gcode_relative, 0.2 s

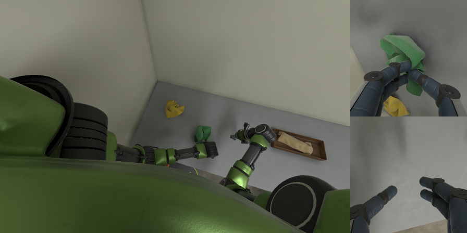R 423 -330 951, 10 -21 -97, 3 -98 21, 36, tips 0 -27 145, 12 26 147, -12 26 147. L 336 -100 892, 59 0 -81, -77 32 -56, 0, tips 0 9 145, 12 -4 147, -12 -4 146. Base. Head 18 66. Camera 89 17 1804, 39 13 -91, 30 -95 0

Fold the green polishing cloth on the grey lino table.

T1 G91 G1 X-2.8 Y-1.6 Z-6.0 A-0.2 B0.5 C-0.4 S36.4
T2 G91 G1 X-18.0 Y-0.2 Z-14.1 A0.3 B0.3 C-0.2 S0.0
